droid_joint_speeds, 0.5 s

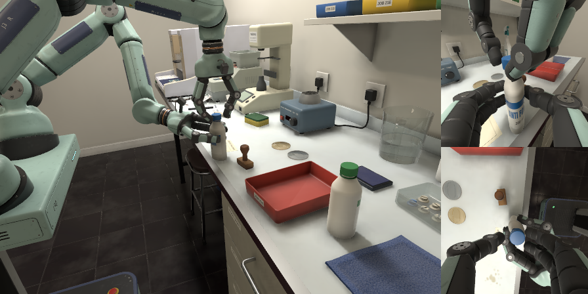R joints -53 61 -65 76 9 87 147, 650 -51 154, 0 0 -100, -100 -2 0, 38, tips 0 -30 177, 15 30 178, -15 30 178. L joints 4 51 14 127 -9 -65 82, 646 -57 82, 71 -66 -24, -68 -73 0, 26, tips 0 26 176, 15 -22 177, -15 -24 177. Torso joints 537. Camera 413 -834 401, 27 87 -41, 95 -32 -6

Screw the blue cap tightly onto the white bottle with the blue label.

[-0.01, -0.01, 0.00, 0.02, 0.00, -0.01, 0.00, 0.83, 0.000, 0.015, 0.000, 0.000, -0.013, 0.000, 0.000, -0.013, -0.001, 0.00, 0.00, 0.00, 0.00, 0.00, 0.00, 0.00, 0.93, 0.000, 0.000, 0.000, 0.000, 0.000, 0.000, 0.000, 0.000, 0.000, 0.000]
